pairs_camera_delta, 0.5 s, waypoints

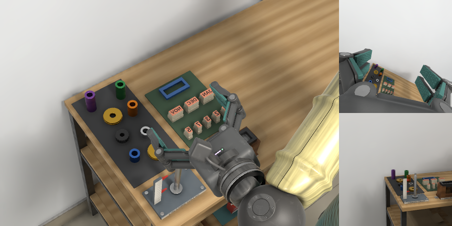R 27 3 794, -46 -58 67, 80 -60 3, 112. Camera 1197, 4 -58 -82

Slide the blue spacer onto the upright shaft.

position x=+18 y=+90 z=+168 rotation rx=-24.9 ry=-2.0 rz=-8.7
